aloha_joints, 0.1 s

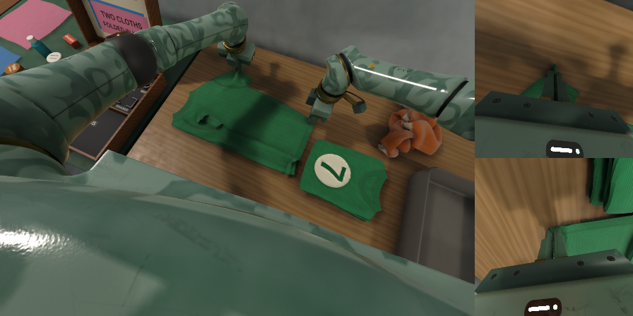R joints 82 15 -105 69 -121 80 -53, 533 -91 14, 0 -1 -100, -100 5 0, 5. L joints 68 18 -69 47 76 -75 47, 661 207 16, 29 -2 -96, -5 -100 0, 3. Torso joints 324. Base. Head 20 69. Camera 123 19 554, 34 13 -93, 34 -94 0
[1.192, 0.314, -1.200, 0.818, 1.324, -1.311, 0.819, 0.03, 1.439, 0.264, -1.827, 1.196, -2.105, 1.399, -0.924, 0.04, 0.324, 0.000, 0.000, 0.000, 0.351, 1.199]

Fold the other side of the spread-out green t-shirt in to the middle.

[1.184, 0.340, -1.204, 0.877, 1.314, -1.324, 0.857, 0.01, 1.438, 0.265, -1.829, 1.198, -2.105, 1.399, -0.922, 0.04, 0.324, 0.000, 0.000, 0.000, 0.351, 1.198]
